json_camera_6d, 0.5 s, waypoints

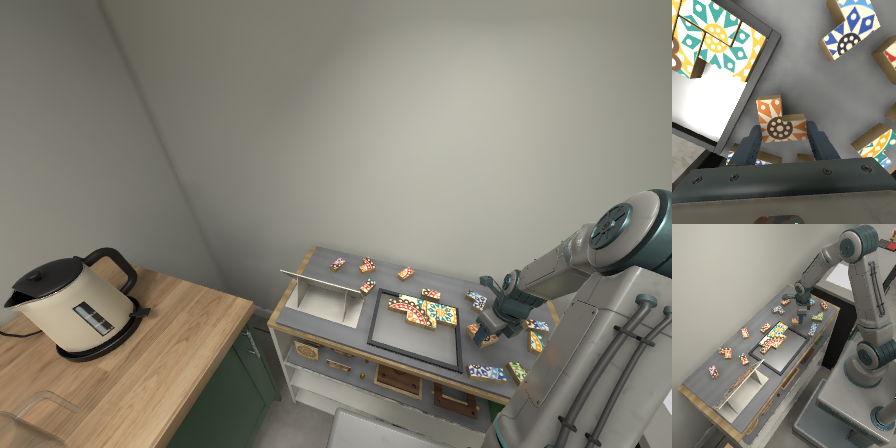R 436 321 703, 0 78 63, 95 -19 24, 58. Base. Camera 1555, 0 -78 -62
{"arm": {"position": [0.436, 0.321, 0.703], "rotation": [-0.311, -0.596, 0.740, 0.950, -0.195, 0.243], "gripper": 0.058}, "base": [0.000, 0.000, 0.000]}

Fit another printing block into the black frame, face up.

{"arm": {"position": [0.335, 0.271, 0.691], "rotation": [-0.030, -0.623, 0.782, 1.000, -0.022, 0.021], "gripper": 0.048}, "base": [0.000, 0.000, 0.000]}
